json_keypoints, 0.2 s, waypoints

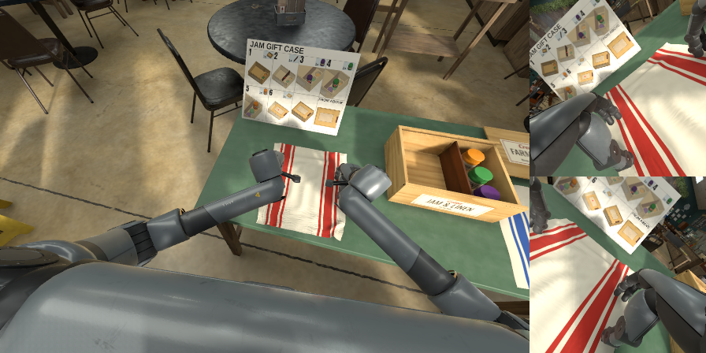R 511 -199 29, -3 0 -100, 100 -7 -3, 60, tips 17 8 124, 27 85 125, 6 85 124, -13 40 67. L 530 27 29, 0 1 -100, -100 9 0, 60, tips 17 -9 124, 27 -85 125, 6 -85 124, -13 -40 66. Base. Head 8 58. Camera 118 9 666, 52 7 -85, 14 -99 0
{"right": {"points": [513.9, -199.1, 148.8, 470.8, -195.8, 29.9, 550.8, -201.7, 27.8], "thumb": [17.0, 7.9, 123.8], "index": [27.0, 84.7, 125.1], "middle": [5.6, 84.8, 124.4], "ring": [-13.1, 40.4, 66.6]}, "left": {"points": [530.1, 26.4, 148.7, 490.3, 30.9, 28.7, 569.9, 23.3, 28.7], "thumb": [17.0, -8.7, 123.7], "index": [27.0, -85.1, 125.0], "middle": [5.6, -85.1, 124.4], "ring": [-13.1, -39.9, 66.4]}, "base": [0.0, 0.0, 0.000], "head": [0.139, 1.012]}

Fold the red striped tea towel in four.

{"right": {"points": [514.0, -198.7, 146.2, 470.8, -195.4, 27.3, 550.9, -201.3, 25.2], "thumb": [17.0, 7.7, 123.6], "index": [27.0, 84.8, 124.5], "middle": [5.6, 85.5, 124.2], "ring": [-13.3, 39.7, 66.4]}, "left": {"points": [530.2, 26.5, 147.2, 490.5, 31.1, 27.2, 569.9, 23.5, 27.2], "thumb": [16.3, -8.4, 123.5], "index": [26.8, -85.7, 124.6], "middle": [5.6, -85.0, 124.7], "ring": [-13.3, -39.7, 66.5]}, "head": [0.137, 1.012]}
